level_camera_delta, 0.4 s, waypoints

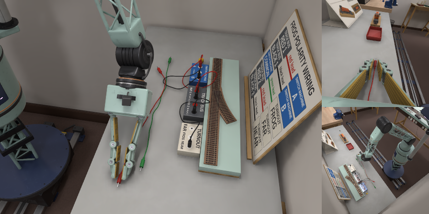R -113 707 416, -12 68 -72, -99 1 17, 17. Base. Camera 1595, 0 73 69, 100 0 0

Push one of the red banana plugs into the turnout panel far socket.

R500502500501500500483 B500500500
